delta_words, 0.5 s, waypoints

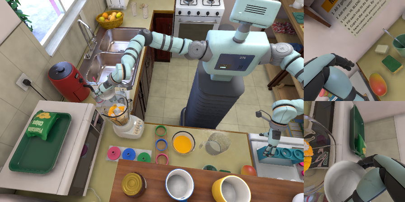R -288 718 512, -30 87 40, -83 -4 -55, 81, tips 13 -14 101, 18 92 102, 4 87 106. L 505 804 226, 0 100 0, 12 0 99, 81, tips 13 10 103, 18 -89 104, 3 -90 105. Base. Camera 2026, -4 85 52, 100 5 0

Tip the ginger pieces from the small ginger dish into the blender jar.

R right 10 up 9 near 25 tipnear 20 ccw 2 tipright 15 close 4t498510502i499490503m499492501 L right 0 B500500500
